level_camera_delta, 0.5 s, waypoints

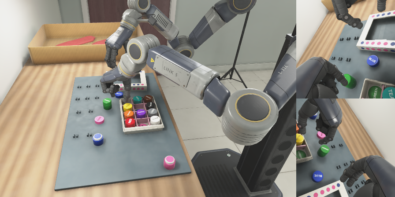R -99 398 796, 0 100 0, -71 0 -71, 39, tips 15 20 124, 24 74 125, 6 74 125, -10 41 66, -21 39 60. L -88 439 635, 1 100 0, 82 0 -57, 24, tips 15 -19 124, 15 -74 125, 7 -43 74, -10 -41 64, -21 -39 58. Base. Camera 513, 1 57 82, 100 -3 0

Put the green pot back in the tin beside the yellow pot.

R499501501500500500499t500500500i500499500m500499500l500500500 L453505522500501501499t500500500m500500500r500501502l500500502 B500500500
